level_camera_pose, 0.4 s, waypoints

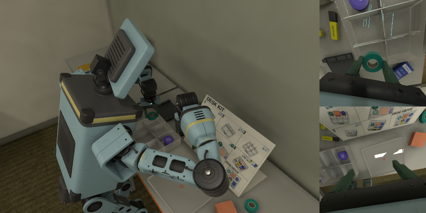R 69 776 692, -1 100 0, 53 0 -85, 110. L -102 911 1003, 0 100 0, -99 0 -12, 54. Base. Camera 1012, -4 65 76, 100 6 0
R517694423499600500553500415110 L474728501500600500401500488054 B500500500

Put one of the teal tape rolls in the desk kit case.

L475729500500600500401500488045
